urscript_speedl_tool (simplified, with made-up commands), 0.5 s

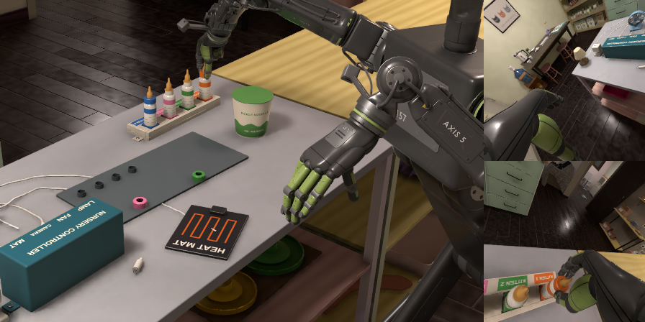R -68 876 2095, -2 100 -1, -26 0 97, 24, tips 15 28 124, 24 68 125, 6 67 124, -10 42 56, -22 42 51. L 148 654 1060, 0 100 0, 90 0 43, 96, tips 15 12 123, 21 -106 124, 4 -106 125, -13 -107 122, -28 -104 102. Base. Camera 1840, 2 48 88, 100 -4 0

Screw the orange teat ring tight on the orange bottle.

right: speedl(in_tool([0.003, -0.002, -0.002, 0.00, -0.02, -0.05]), a=5)
right: rq_move(228)
right: set_thumb([-0.002, -0.031, 0.009])
right: set_index([0.002, 0.013, 0.004])
right: set_middle([-0.001, 0.011, 0.005])
right: set_ring([0.000, 0.000, 0.000])
right: set_little([0.000, 0.000, 0.000])
left: speedl(in_tool([0.000, -0.001, 0.001, 0.00, 0.00, 0.00]), a=5)
left: rq_move(0)
left: set_thumb([0.000, 0.000, 0.000])
left: set_index([0.000, 0.000, 0.000])
left: set_middle([0.000, 0.000, 0.000])
left: set_ring([0.000, 0.000, 0.000])
left: set_little([0.000, 0.000, 0.000])
set_base([0.000, 0.000, 0.000])
